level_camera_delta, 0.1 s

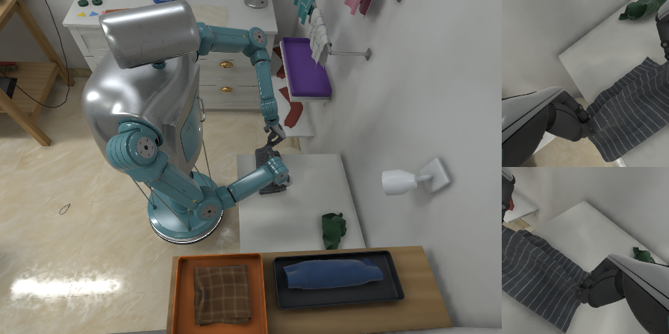R 184 1020 516, -35 93 12, 94 34 6, 0, tips 18 42 124, 19 53 126, 5 40 122. L 172 1016 727, -33 93 -16, -94 -34 -6, 0, tips 15 -39 125, 22 -48 125, 4 -46 125. Base. Camera 1079, 7 86 51, 100 -8 0

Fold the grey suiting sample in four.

R510507501499500504500t499516493i500484494m500501500 L510507500500500504500t503480492i497511496m501505497 B500500500
